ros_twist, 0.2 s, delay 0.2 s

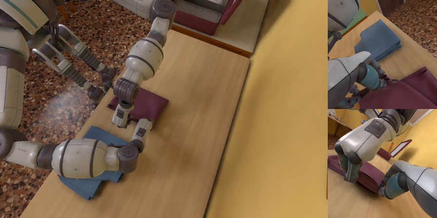R 690 -288 864, -1 38 -93, 1 93 38, 0, tips 20 49 154, 26 70 155, 5 66 155. L 570 -289 864, 0 31 -95, 0 95 31, 0, tips 20 -45 154, 31 -64 155, 4 -63 155. Base. Camera 840 -507 1699, -12 39 -91, 91 41 5

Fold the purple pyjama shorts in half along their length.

right_twist: {linear: {x: -0.002, y: -0.027, z: -0.050}, angular: {x: 0.04, y: 0.01, z: 0.03}}
right_gripper: {position: 0.000}
right_thumb: {thumb_x: 0.000, thumb_y: 0.000, thumb_z: 0.000}
right_index: {index_x: 0.000, index_y: 0.000, index_z: 0.000}
right_middle: {middle_x: 0.000, middle_y: 0.000, middle_z: 0.000}
left_twist: {linear: {x: 0.003, y: -0.025, z: -0.046}, angular: {x: 0.03, y: 0.00, z: 0.00}}
left_gripper: {position: 0.000}
left_thumb: {thumb_x: 0.000, thumb_y: 0.000, thumb_z: 0.000}
left_index: {index_x: 0.000, index_y: 0.000, index_z: 0.000}
left_middle: {middle_x: 0.000, middle_y: 0.000, middle_z: 0.000}
cmd_vel: {linear: {x: 0.000, y: 0.000}, angular: {z: 0.00}}
